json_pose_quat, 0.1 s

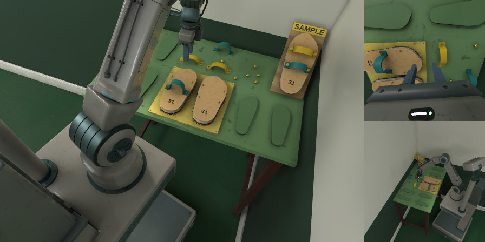R 551 77 95, -1 0 -100, 96 27 -1, 40. Base. Camera -94 -294 700, 50 29 -82, 55 -84 3
{"arm": {"position": [0.551, 0.077, 0.095], "rotation": [0.003, -0.605, -0.796, 0.003], "gripper": 0.040}, "base": [0.000, 0.000, 0.000]}

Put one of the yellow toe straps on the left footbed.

{"arm": {"position": [0.595, 0.089, 0.071], "rotation": [0.001, -0.598, -0.801, -0.001]}}
